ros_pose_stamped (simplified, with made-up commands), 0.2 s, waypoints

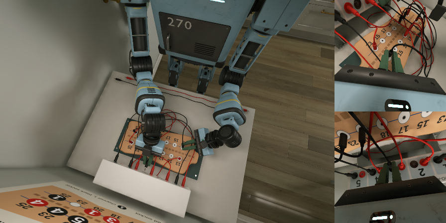R 595 -36 111, 68 0 -74, 0 100 0, 10. L 478 100 84, 35 -72 -61, -90 -44 0, 11. Base. Camera 580 85 836, -30 -14 -94, -31 95 -5
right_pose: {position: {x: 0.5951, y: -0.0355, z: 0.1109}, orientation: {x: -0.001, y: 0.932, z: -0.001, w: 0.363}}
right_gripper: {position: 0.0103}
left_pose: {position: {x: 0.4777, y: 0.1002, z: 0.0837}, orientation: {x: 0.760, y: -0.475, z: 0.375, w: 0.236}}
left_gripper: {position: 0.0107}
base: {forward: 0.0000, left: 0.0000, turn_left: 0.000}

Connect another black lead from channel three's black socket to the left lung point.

right_pose: {position: {x: 0.6065, y: -0.0347, z: 0.1125}, orientation: {x: 0.000, y: 0.933, z: -0.003, w: 0.361}}
right_gripper: {position: 0.0000}
left_pose: {position: {x: 0.4770, y: 0.1024, z: 0.0715}, orientation: {x: 0.762, y: -0.476, z: 0.373, w: 0.233}}
left_gripper: {position: 0.0005}
base: {forward: -0.0003, left: 0.0000, turn_left: 0.000}
